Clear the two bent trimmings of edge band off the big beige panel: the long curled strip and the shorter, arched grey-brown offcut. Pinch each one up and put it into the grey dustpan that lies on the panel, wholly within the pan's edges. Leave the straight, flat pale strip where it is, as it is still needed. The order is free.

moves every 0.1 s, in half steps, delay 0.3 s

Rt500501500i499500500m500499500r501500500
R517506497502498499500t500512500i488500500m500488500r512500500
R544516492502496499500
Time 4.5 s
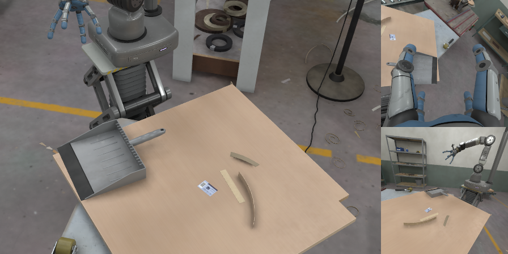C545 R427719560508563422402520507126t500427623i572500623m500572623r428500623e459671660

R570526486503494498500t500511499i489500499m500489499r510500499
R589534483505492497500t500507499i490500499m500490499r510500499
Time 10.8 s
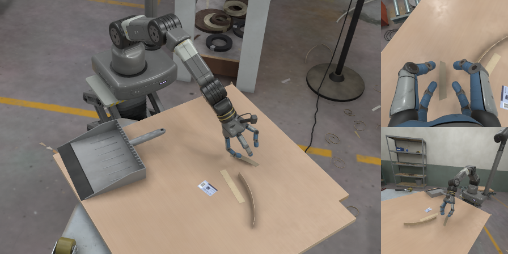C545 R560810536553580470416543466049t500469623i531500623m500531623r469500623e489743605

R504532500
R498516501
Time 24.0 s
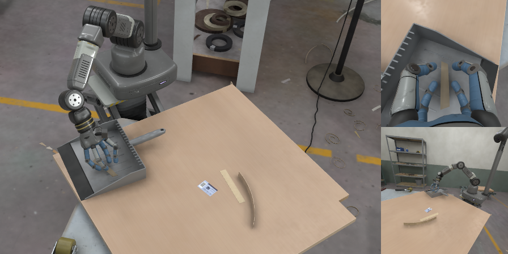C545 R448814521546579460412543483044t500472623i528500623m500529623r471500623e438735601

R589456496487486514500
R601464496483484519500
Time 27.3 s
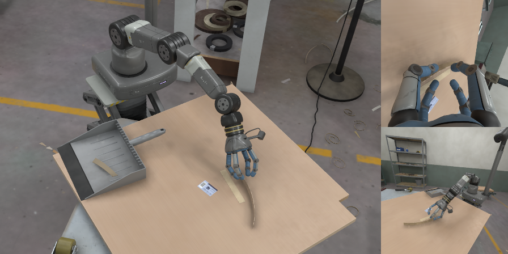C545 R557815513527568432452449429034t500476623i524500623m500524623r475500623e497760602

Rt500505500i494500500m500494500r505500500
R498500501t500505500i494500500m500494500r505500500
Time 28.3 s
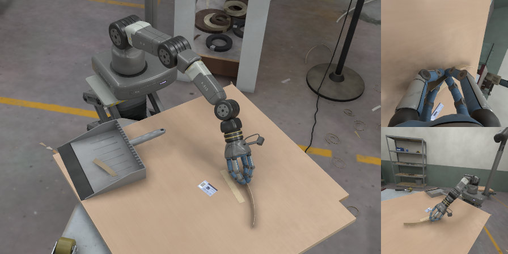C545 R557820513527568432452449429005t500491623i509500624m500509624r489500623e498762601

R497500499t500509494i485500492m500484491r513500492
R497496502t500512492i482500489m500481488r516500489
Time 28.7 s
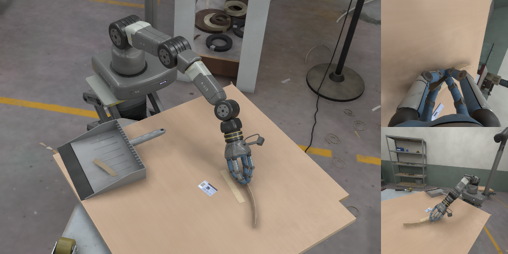C545 R557821513527568432452449429002t500493624i508500623m500508624r491500623e498763601

R496460505i484500490r514500491
R494450510
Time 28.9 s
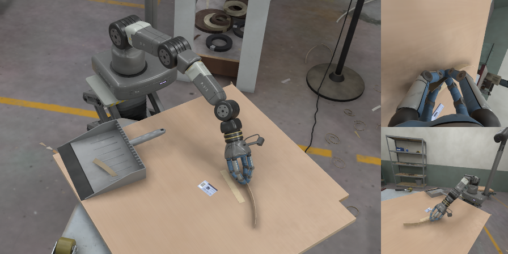C545 R557821513527568432452449429000t500494623i507500623m500507623r493500623e498763601

R493446513
R493458513
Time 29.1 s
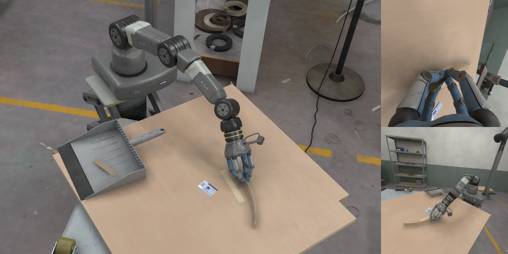C545 R557817513527568432452449429000t500494623i507500623m500507623r493500622e497760602

R495478507
hold
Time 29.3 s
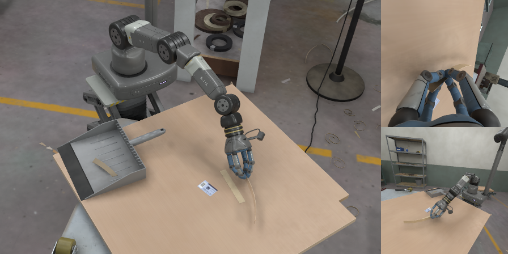C545 R556812514527568432452449429000t500494623i507500623m500506623r493500622e496755603

hold
hold
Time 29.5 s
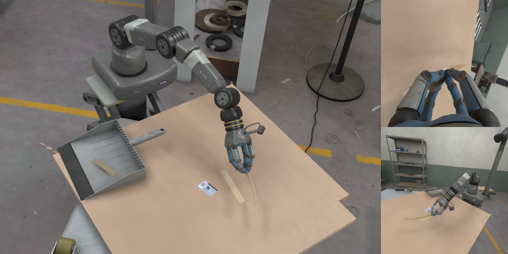C545 R556809515527568432452449429000t500494623i507500623m500506623r493500622e496753604

hold
hold
R496496500
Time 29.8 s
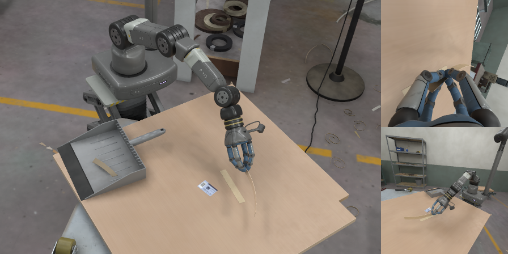C545 R556808515527568432452449429000t500494623i507500623m500506623r493500622e496753604

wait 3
R469492506501496502500
R438484512503492505500
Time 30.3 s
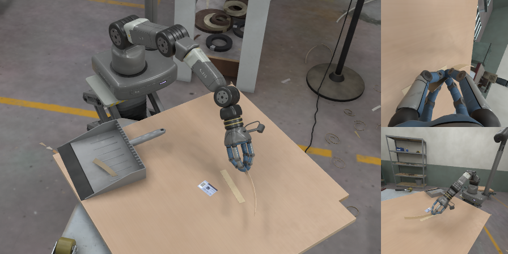C545 R556808515527568432452449429000t500494623i507500623m500506623r493500622e496753604

R411478517504488507500
R403480519505486509500
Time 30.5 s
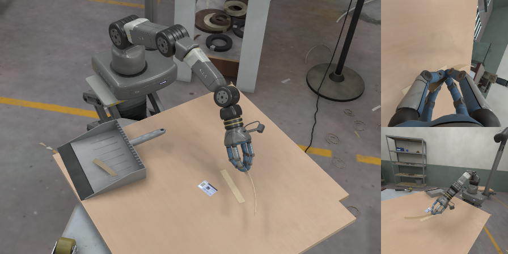C545 R555808515527569432452449429000t500494623i507500623m500506623r493500622e496753604

R411484517505484509500
R425488514504484507500
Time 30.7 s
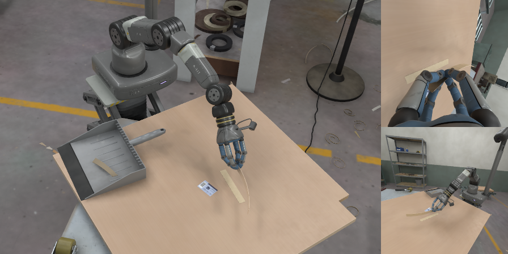C545 R545806517528570435457448426000t500494623i507500623m500506623r493500622e489742605

R438492512506486506500
R444492511506488506500
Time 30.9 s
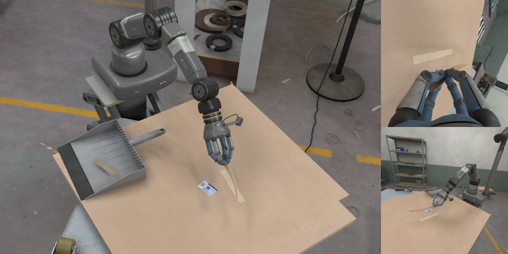C545 R537805519529572437462448423000t500494623i507500623m500506623r493500622e486738606

R449492510505486504500
R449494510504486503500
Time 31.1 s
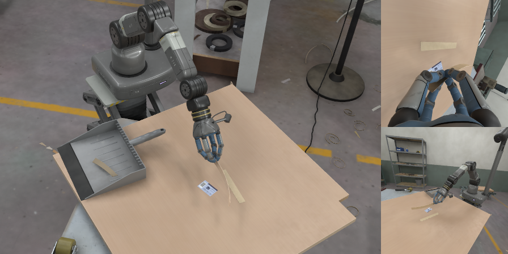C545 R530804520531573440467449421000t500494623i507500623m500506623r493500622e481733608

R447494511504484503500
R442492512505482504500
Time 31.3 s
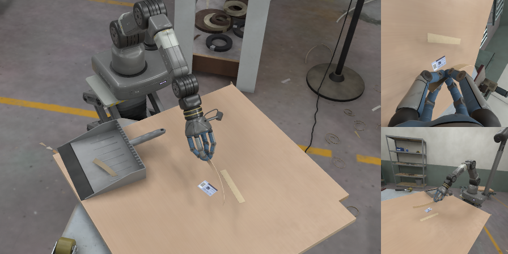C545 R523803522533575443473450418000t500494623i507500623m500506623r493500622e476730609

R436492513505480504500
R429492512504478503500
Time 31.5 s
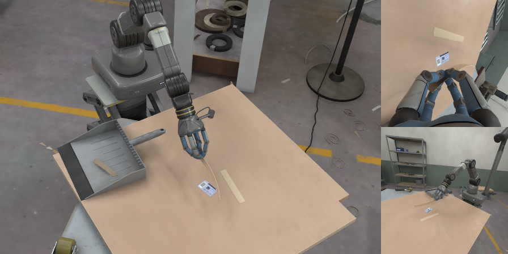C545 R518803523536576446478451416000t500494623i507500623m500506623r493500622e472728609

R415492515505472502500
R402492518506468499500
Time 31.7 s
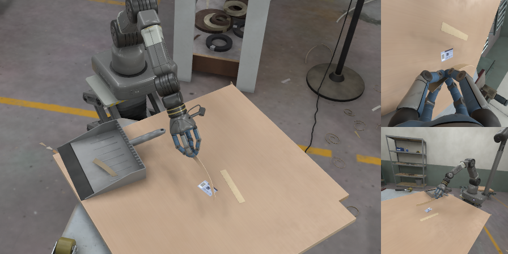C545 R511802524538578450485452414000t500494623i507500623m500506623r493500622e468726610

R394494520505464497500
R390494520504464495500i483500489r513500492
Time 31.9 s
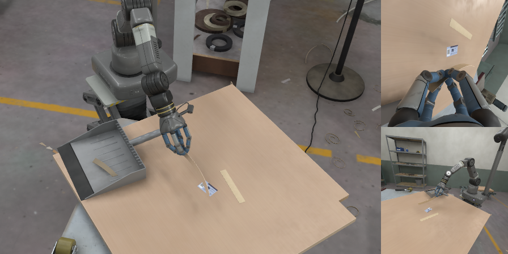C545 R502801526542579455493454412000t500494623i507500623m500506623r493500622e464725610

R390496520502464492500
R388498521500466491500
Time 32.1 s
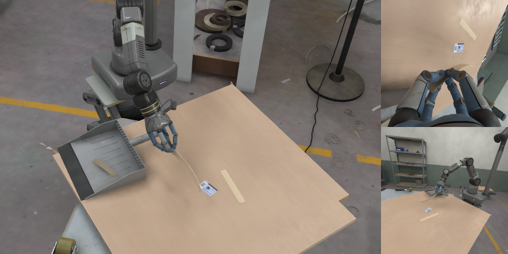C545 R492801528549579463504456410000t500494623i507500623m500506623r493500622e458724610

R388500521498470492500
R389502523497472490500
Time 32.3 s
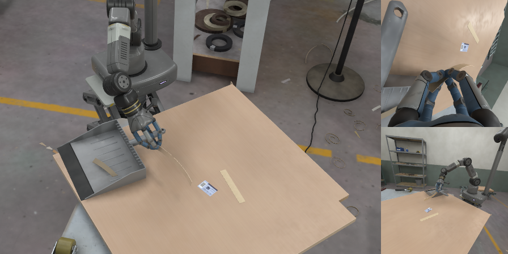C545 R483800530554578469512456411000t500494623i507500623m500506623r493500622e455725609

R391504522496476489500
R393506521495482491500
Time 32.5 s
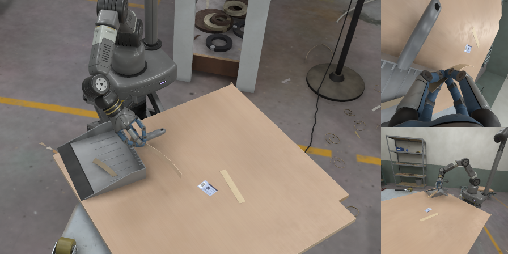C545 R471800532560576475521455413000t500494623i507500623m500506623r493500622e448727607

R400508521496486493500
R409510521496490493500
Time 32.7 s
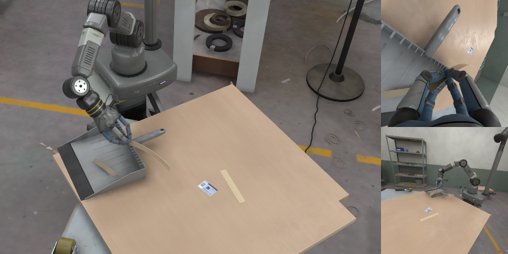C545 R457801535567572481528452417000t500494623i507500623m500506623r493500622e438731605

R425512517
R442512514499502498500
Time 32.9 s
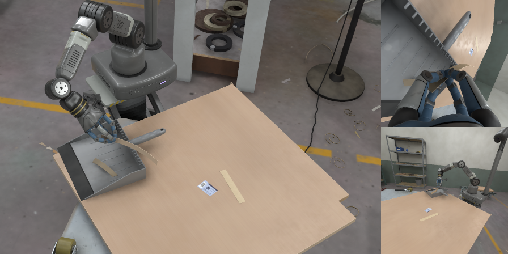C545 R446802537570570484531450419000t500494623i507500623m500506623r493500622e432735604

R468506509
hold
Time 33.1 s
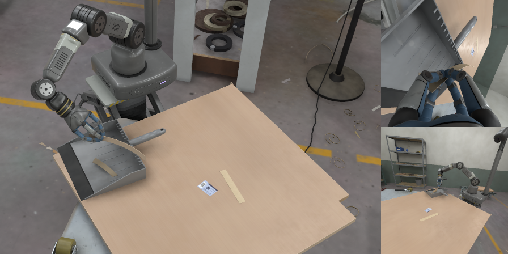C545 R439803539571568484532449420000t500494623i507500623m500506623r493500622e429736603

R500498500
hold
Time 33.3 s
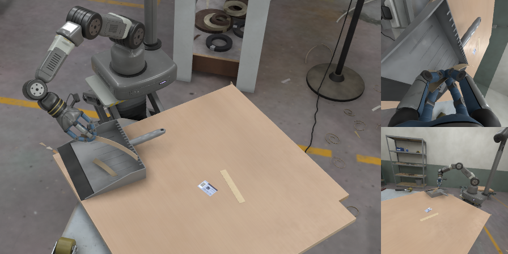C545 R433804540571568483531448420000t500494623i507500623m500506623r493500622e425739604

R501502502
R503524501
R504546500500502500500
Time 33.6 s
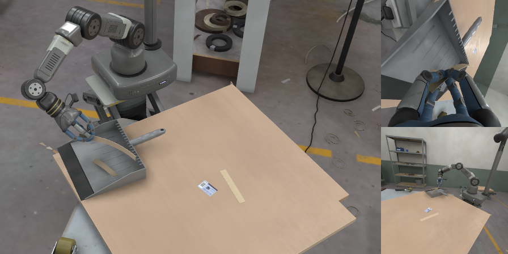C545 R433804540571568483531448420000t500494623i507500623m500506623r493500622e425739604

R504552500
R503548501
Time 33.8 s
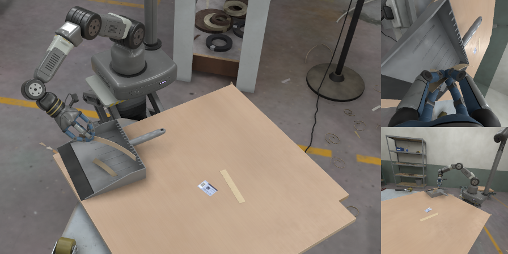C545 R433805540571568483531449420000t500494623i507500623m500506623r493500622e425739604

R501538502
R501528502
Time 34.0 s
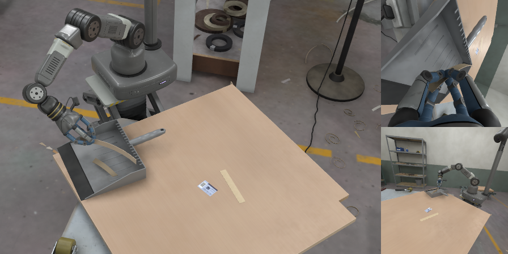C545 R434809540571568483530449420000t500494623i507500623m500506623r493500622e424741602

R501514502
hold
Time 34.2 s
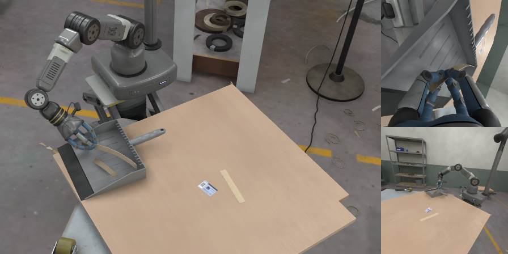C545 R434815540571568483530449420000t500494623i507500623m500506623r493500622e424743601

hold
hold
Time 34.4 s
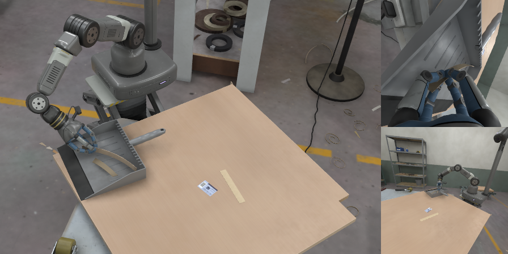C545 R434818540571568483530449420000t500494623i507500623m500506623r493500622e423745600

hold
hold
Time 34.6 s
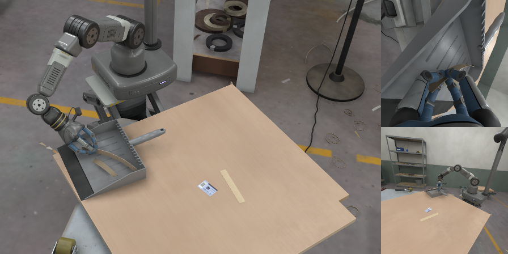C545 R434819540571568483530449420000t500494623i507500623m500506623r493500622e423745600

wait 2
R501496502t500506497i491500495m500491495r507500496
Rt500499500i499500500m500499500r501500500
R501494502t500498500i502500500m500502500r498500500
R500492500t500496500i504500500m500504500r496500500
R500486500t500490499i510500499m500511499r489500499
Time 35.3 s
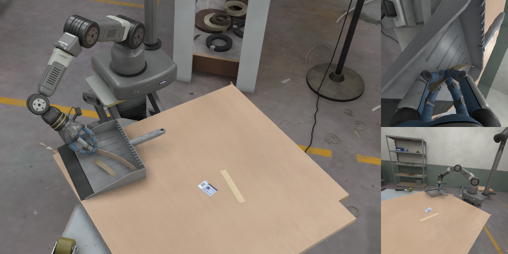C545 R434819540571568483530449420000t500493623i507500623m500507623r492500622e423745600

R501480502t500477499i524500499m500525498r475500499
R499464503t500479500m500522500r479500501
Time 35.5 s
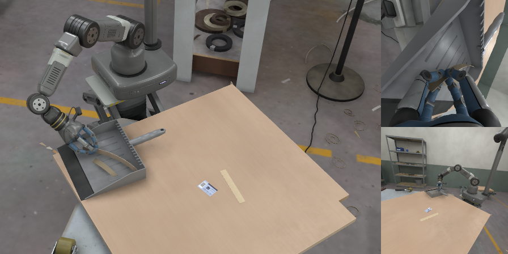C545 R434818540571568483530449420004t500491623i509500623m500508624r491500623e423744600

R499448503t500487500i515500500m500515500r486500501
R496432509
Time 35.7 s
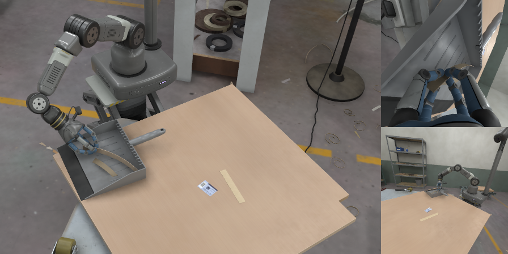C545 R434817539571568483530449420014t500486623i513500623m500513623r486500622e424744601

R491422517
R483422528
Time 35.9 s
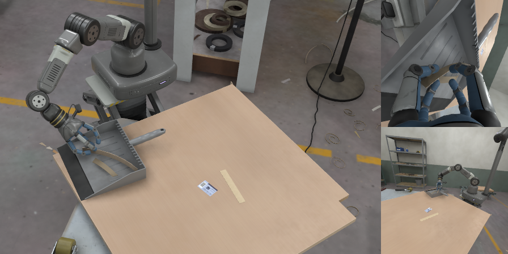C545 R434813540571568483530449420044t500471623i528500623m500528623r471500623e424741602

R478428535
R477442536
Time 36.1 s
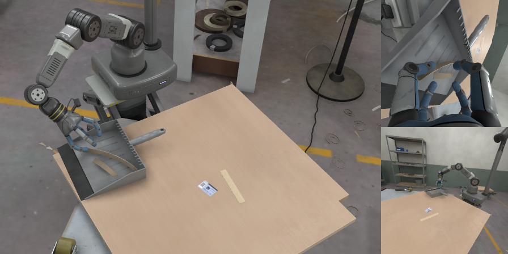C545 R434805541571568483530449420049t500469623i531500623m500531623r469500623e425737605

R479458532
R488478520
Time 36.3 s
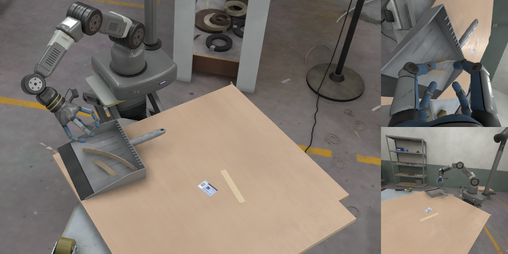C545 R432797544571568483530449420049t500469623i531500623m500532623r469500623e425733609

R495492507
hold
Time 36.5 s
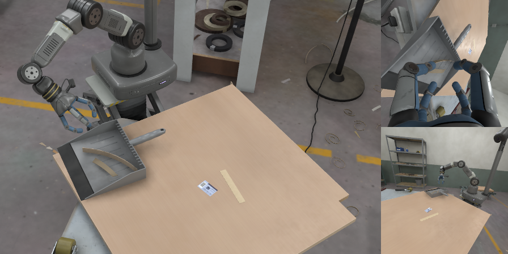C545 R430793546571568483530449420049t500469623i531500623m500532623r469500623e425732610

hold
hold
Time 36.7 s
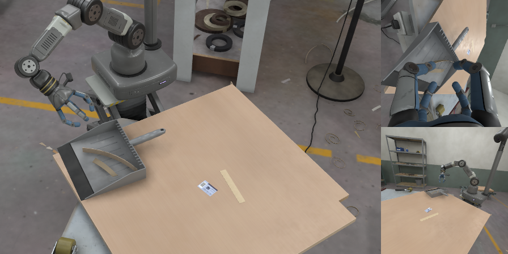C545 R428790549571568483530448420049t500469623i531500623m500532623r469500623e425730612

hold
hold
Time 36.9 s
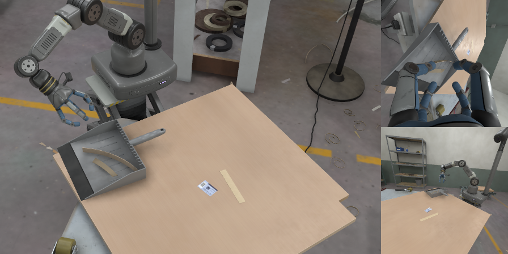C545 R428790549571568483530449420049t500469623i531500623m500532623r469500623e425731612

hold
hold
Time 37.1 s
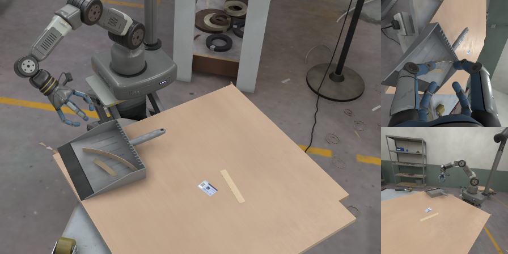C545 R428790549571568483530449420049t500469623i531500623m500532623r469500623e425731612

hold
hold
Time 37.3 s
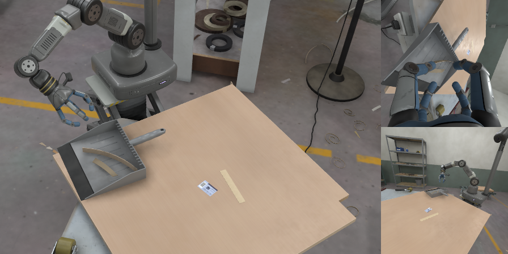C545 R428790549571568483530449420049t500469623i531500623m500532623r469500623e425731612

hold
hold
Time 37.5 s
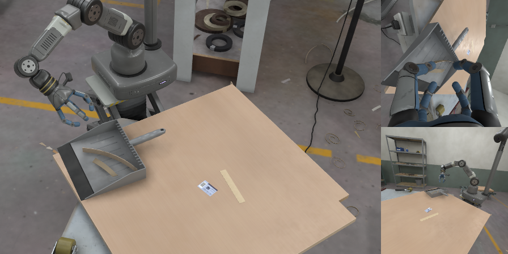C545 R428790549571568483530449420049t500469623i531500623m500532623r469500623e425731612

hold
hold
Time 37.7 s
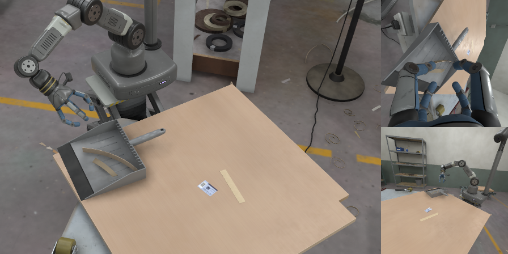C545 R428790549571568483530449420049t500469623i531500623m500532623r469500623e425731612

done
